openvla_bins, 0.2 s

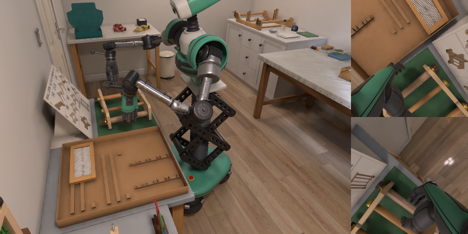R -390 -212 1493, 28 86 -42, -25 49 83, 38, tips 15 20 124, 21 73 125, 4 74 126, -13 74 122, -27 76 109. L -259 -53 1211, -35 1 94, -10 -99 -3, 96, tips 15 33 109, 21 -127 109, 4 -128 110, -12 -126 108, -30 -122 88. Base. Camera 750, 0 -84 -54

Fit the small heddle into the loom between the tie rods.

128 128 128 128 128 128 102 128 128 128 128 128 128 128 128 128 128 128 128 128 128 128 119 136 114 113 141 145 255 128 123 133 128 135 134 128 135 134 128 131 131 129 132 132 128 128 128
